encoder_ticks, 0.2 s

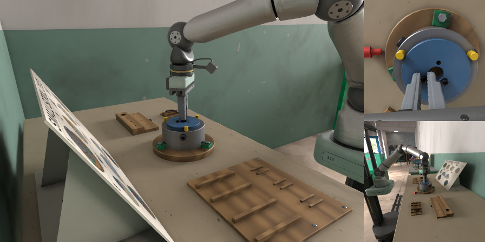R joints -10 46 -62 87 42 73 169, 541 -263 100, 0 0 -100, 71 70 0, 9. Torso joints 452. Camera 905 367 348, -47 -82 -35, -86 50 -2
1930,2571,1344,3033,2522,2875,3967,9,452

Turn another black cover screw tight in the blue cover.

1931,2571,1345,3033,2521,2875,3966,19,452
